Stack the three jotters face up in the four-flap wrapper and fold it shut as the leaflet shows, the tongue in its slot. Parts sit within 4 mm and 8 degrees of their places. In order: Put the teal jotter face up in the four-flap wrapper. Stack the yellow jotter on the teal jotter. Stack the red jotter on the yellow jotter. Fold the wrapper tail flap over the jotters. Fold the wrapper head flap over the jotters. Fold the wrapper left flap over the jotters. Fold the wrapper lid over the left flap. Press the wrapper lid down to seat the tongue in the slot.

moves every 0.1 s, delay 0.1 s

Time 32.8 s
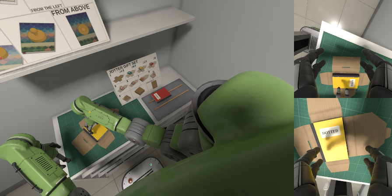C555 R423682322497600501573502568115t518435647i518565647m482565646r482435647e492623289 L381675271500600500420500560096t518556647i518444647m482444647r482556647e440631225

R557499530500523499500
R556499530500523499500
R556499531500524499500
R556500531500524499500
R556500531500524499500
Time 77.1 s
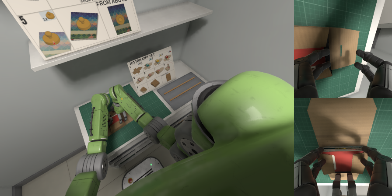C555 R449691341485598489559500419096t518444646i518556647m482556647r482444647e512629292 L423688321475595482423469444062t518539640i518461640m482461640r482539640e448631256

hold
Rm500498500 L495493495500501499500t500506507i500495507m500495507r500506507
L489488491500504498500t500511507i500489507m500489507r500511507
L487491489502512495500t500515505i500486505m500486505r500515505
R501502499 L487497489503520491500t500516501i500484501m500485501r500516501
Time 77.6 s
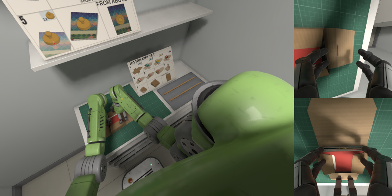C555 R449691341485598489559500419096t518444646i518556647m482556647r482444647e512629292 L420685319476596484420471448079t518547646i518452646m482452646r482548647e447631254

L486499489503524489500t500514500i500486500m500486500r500514500
Rr500502500 L486500489503526489500
L486500489503526489500
R501502499m500499500 L486501489503527490500
L487501490503527492500
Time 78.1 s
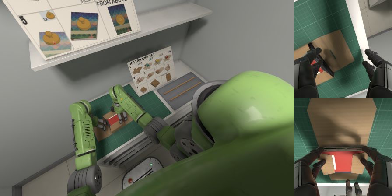C555 R449691341485598489559500419096t518444646i518556647m482556646r482444646e512630292 L413685314493600497401492490111t519564647i518436647m482436647r482563647e443634244

Rr500502501 L488502490504528493500
R502502499 L489503491504528495500
L490504491504528497500
Rr500503501 L490504491504529498500
Rm500500501 L490504492504529498500
